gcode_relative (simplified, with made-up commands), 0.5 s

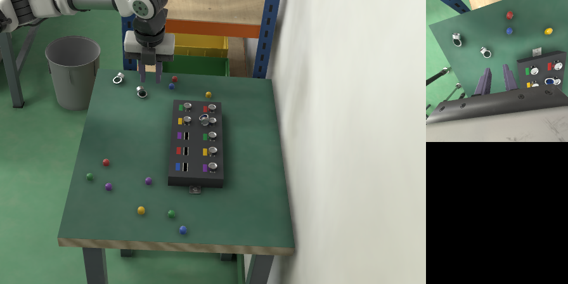R 725 135 887, 4 10 -99, 97 -23 1, 26. Camera 577 -927 1701, 21 69 -69, 97 -22 8

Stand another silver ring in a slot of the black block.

G91 G1 X-19.8 Y52.6 Z-20.3 A-16.1 B4.1 C24.7 S26.0
